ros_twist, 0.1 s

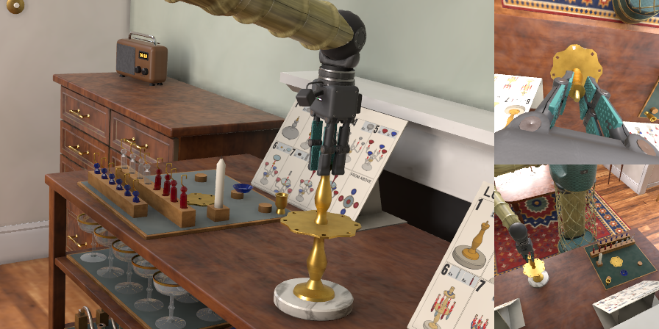R 743 -558 279, -1 1 -100, 11 99 1, 22. Base. Camera -111 -1728 657, 49 83 -26, 87 -49 7

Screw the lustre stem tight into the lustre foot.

twist: {linear: {x: 0.000, y: 0.000, z: 0.000}, angular: {x: -0.04, y: 0.03, z: -1.91}}
gripper: {position: 0.000}
cmd_vel: {linear: {x: 0.000, y: 0.000}, angular: {z: 0.00}}
